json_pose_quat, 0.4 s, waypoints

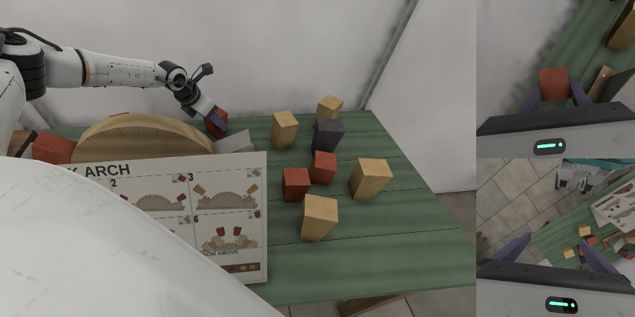R 411 -160 1237, 0 0 -100, 0 100 0, 128. L 602 460 843, 49 -10 -87, -19 -98 0, 57. Base. Head 35 49. Camera 134 44 1368, 54 38 -75, 57 -82 0
{"right": {"position": [0.411, -0.160, 1.237], "rotation": [0.000, 0.000, 1.000, 0.000], "gripper": 0.128}, "left": {"position": [0.602, 0.460, 0.843], "rotation": [0.026, 0.962, -0.091, 0.257], "gripper": 0.057}, "base": [0.000, 0.000, 0.000], "head": [0.610, 0.855]}

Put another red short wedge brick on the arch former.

{"left": {"position": [0.601, 0.457, 0.866], "rotation": [0.027, 0.964, -0.100, 0.244], "gripper": 0.047}, "head": [0.608, 0.855]}
